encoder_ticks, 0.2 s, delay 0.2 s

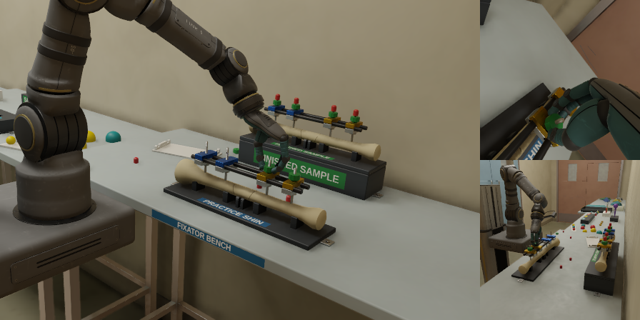R joints -91 -10 -118 118 -55 47 89, 377 -271 119, 0 0 -100, 14 -99 0, 13, tips 7 26 103, 21 50 105, 6 53 105. Torso joints 528. Base. Camera -392 -775 423, 76 57 -31, 62 -78 7
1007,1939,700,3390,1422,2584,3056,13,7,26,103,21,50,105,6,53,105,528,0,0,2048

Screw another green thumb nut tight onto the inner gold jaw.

852,1798,643,3265,1374,2882,3350,0,20,48,94,18,38,100,5,39,99,528,0,0,2048
